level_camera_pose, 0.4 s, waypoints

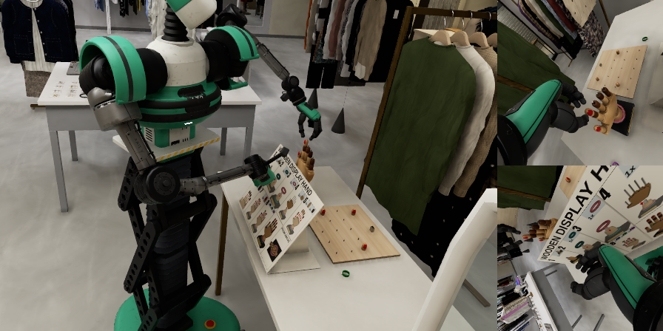R 118 689 1273, -16 8 98, 56 83 3, 28, tips 15 25 124, 21 69 125, 4 68 125, -12 69 122, -28 71 109. L 306 660 1495, 3 100 -2, -90 4 43, 21, tips 15 -29 124, 24 -65 126, 6 -65 125, -10 -40 66, -21 -39 59. Base. Camera 937, 5 48 88, 100 -10 0
R530672568484508598556583503028t500500500i500500500m500500500r500500500l500500500 L577665624503600498410504543021t500500500i500500500m500500500r500500500l500500500 B500500500

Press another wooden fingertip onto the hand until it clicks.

L577670623
